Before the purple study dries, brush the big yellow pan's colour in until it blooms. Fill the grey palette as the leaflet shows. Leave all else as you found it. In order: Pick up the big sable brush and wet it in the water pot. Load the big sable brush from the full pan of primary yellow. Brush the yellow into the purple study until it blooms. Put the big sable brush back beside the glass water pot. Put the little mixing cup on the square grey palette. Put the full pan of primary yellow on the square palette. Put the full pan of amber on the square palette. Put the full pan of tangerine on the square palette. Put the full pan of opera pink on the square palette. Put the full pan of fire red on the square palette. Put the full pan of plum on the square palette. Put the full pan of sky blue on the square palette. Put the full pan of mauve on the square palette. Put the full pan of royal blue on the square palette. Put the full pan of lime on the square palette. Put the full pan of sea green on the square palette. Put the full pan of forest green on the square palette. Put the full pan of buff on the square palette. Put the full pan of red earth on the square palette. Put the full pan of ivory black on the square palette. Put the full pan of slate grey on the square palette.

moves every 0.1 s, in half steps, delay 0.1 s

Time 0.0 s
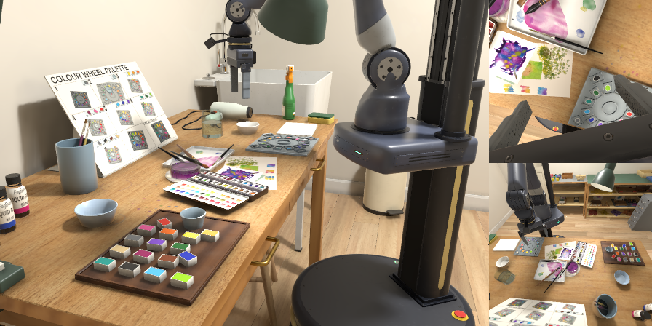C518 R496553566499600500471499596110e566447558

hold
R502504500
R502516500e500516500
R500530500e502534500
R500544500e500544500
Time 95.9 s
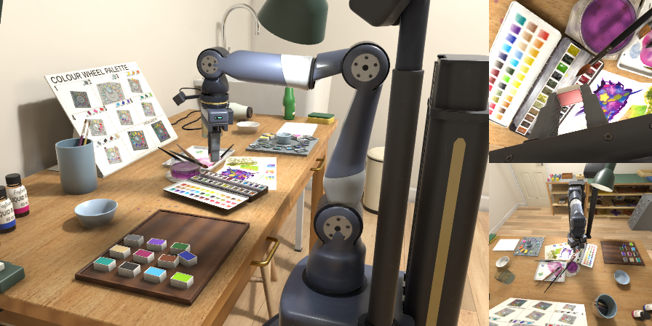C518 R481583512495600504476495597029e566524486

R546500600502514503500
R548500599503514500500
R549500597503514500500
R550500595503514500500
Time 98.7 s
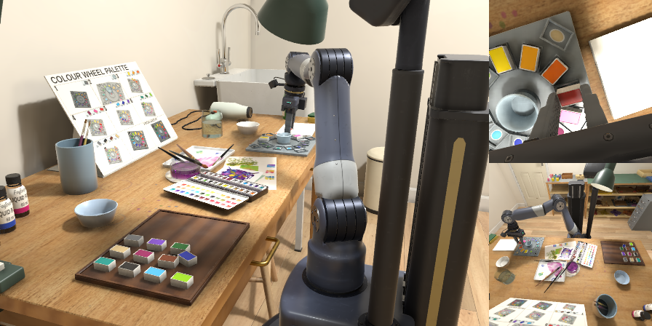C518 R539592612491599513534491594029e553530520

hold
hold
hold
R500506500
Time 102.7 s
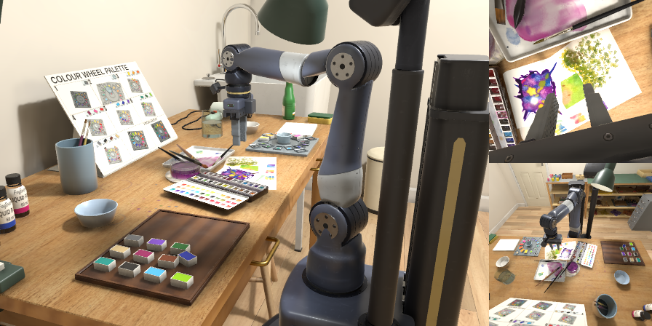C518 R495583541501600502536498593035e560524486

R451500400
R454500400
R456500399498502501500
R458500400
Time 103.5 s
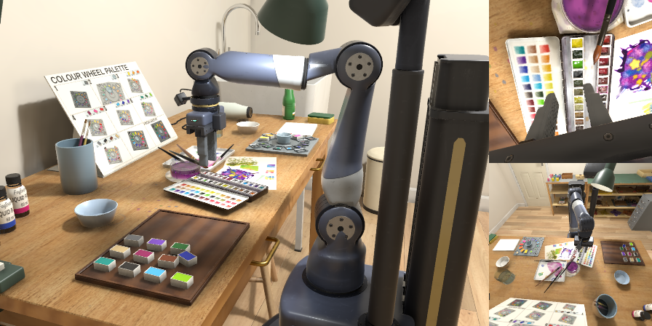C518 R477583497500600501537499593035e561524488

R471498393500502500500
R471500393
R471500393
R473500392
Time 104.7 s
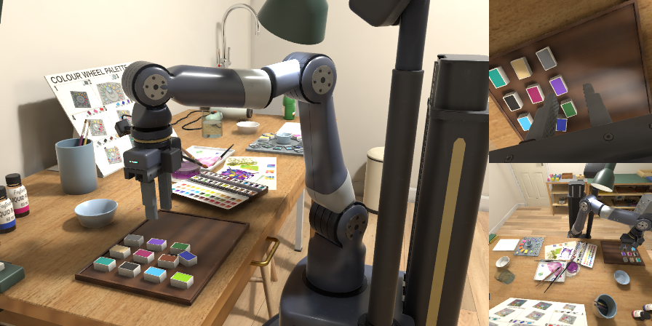C518 R460584427500600501539499592035e531529471

R485532444
R493530473
R499518491
R500506497498500501500
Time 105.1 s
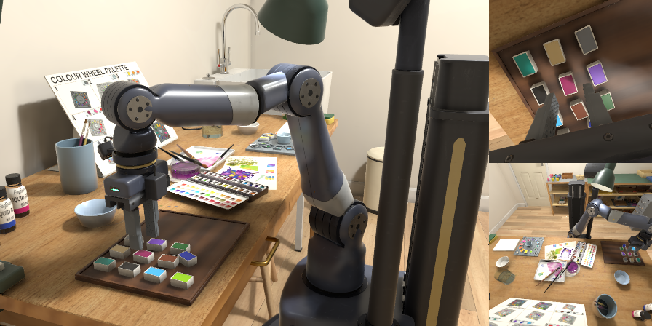C518 R457590414501600501540499592035e525533464

hold
hold
hold
hold
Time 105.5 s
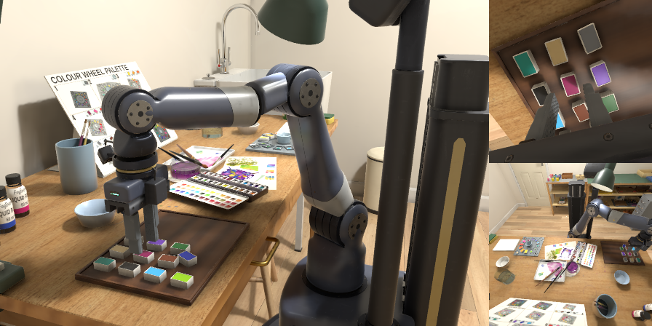C518 R457591413500600500540500592035e525533464

R502498503
hold
hold
hold
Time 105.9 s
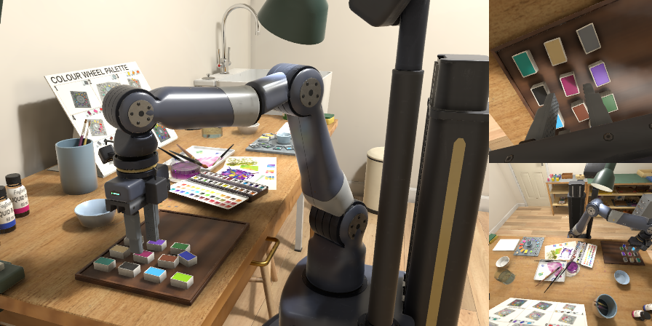C518 R457591414500600500540500592035e525533464

R501512502
R501524502
R501526502
R501522502
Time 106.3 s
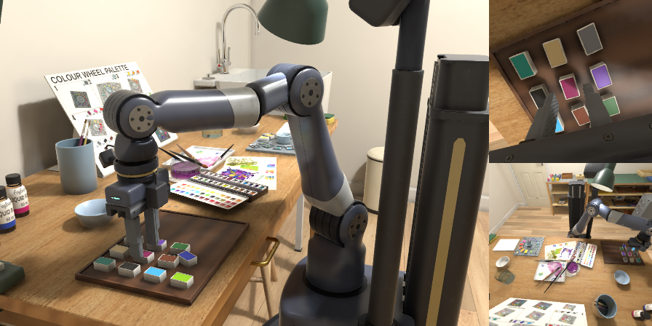C518 R457594414500600500540500592035e525533464

R503512500
hold
R501498502
hold
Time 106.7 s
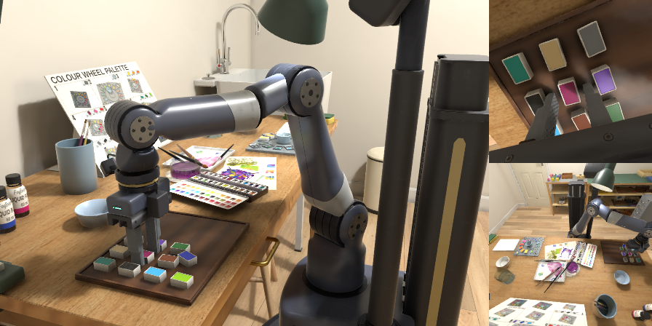C518 R457597414500600500540500592035e525533464

R501500502500500500475
hold
hold
hold
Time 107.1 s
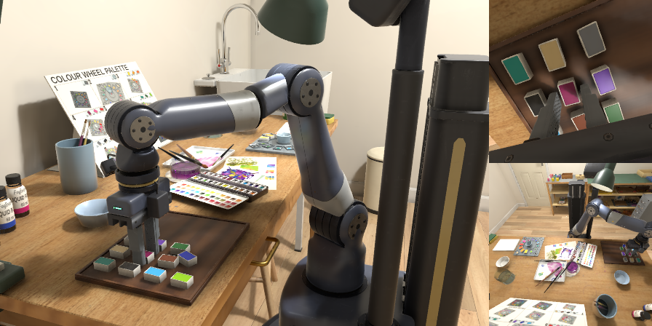C518 R457597414500600500540500592024e525533464

hold
hold
R501494502
R502472506500498500500
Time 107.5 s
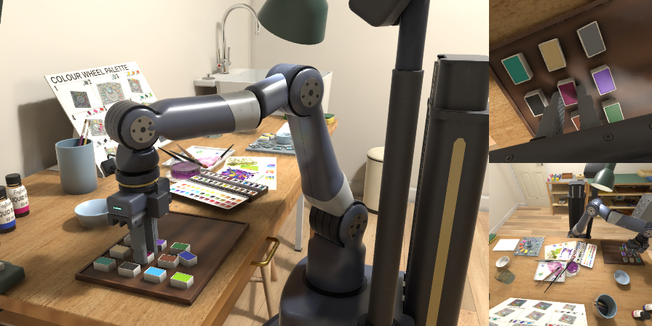C518 R457597414500600500540500592019e525533464

R503448515501496502500
R511440546501492502500
R519446579503490500500
R523464599503490500500
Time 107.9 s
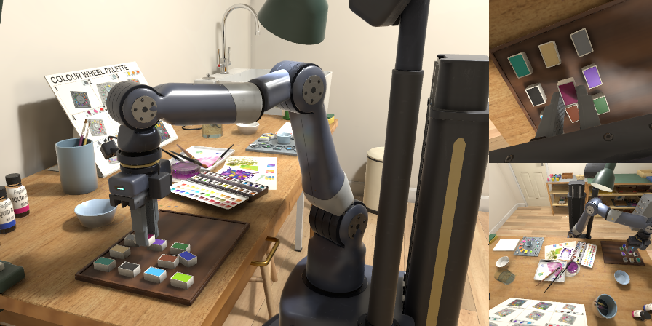C518 R458588418499600501537500593019e527531467

R523478606503492500500
R523488606503494500500
R525494608503494500500
R526498609503492500500
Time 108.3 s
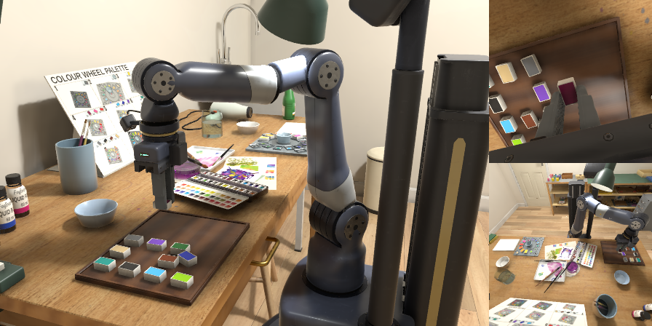C518 R463583440499600502531499595019e538526478

R526498609503492500500
R525498608503492500500
R526500606503492500500
R526500609503492500500
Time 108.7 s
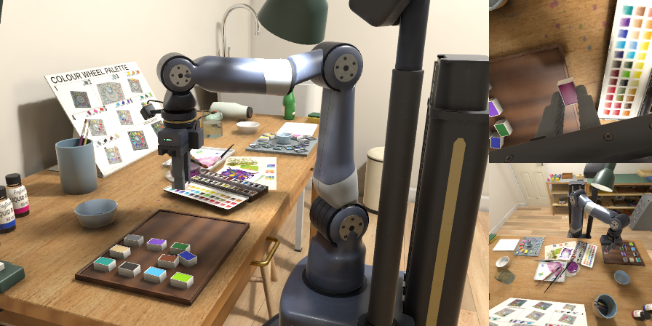C518 R468583464498600503525497597019e550524486

R525498608503492500500
R525498608503492500500
R527500608504494502500
R529500607504494502500
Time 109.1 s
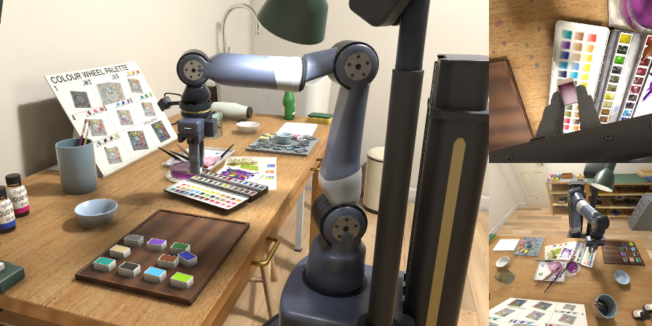C518 R473583487497600504519496598019e559524489

R533498606503492500500
R537498604503492500500
R542500605504492499500
R547500601504492499500
